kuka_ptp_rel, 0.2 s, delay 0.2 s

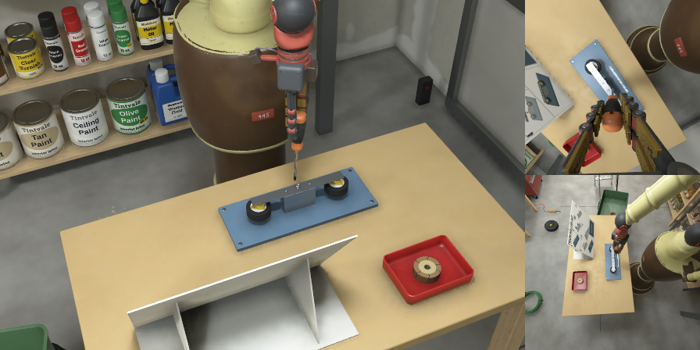R joints -1 -8 45 107 0 35 -61, 450 6 247, 1 0 -100, -88 47 -1, 31. Torso joints 380. Base. Camera 1492 -328 1166, -70 17 -70, 28 96 -4

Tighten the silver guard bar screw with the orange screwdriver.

PTP_REL {A1 -0.15, A2 0.31, A3 -0.47, A4 -0.41, A5 -0.55, A6 0.76, A7 -18.66}
GRIP(25.6)
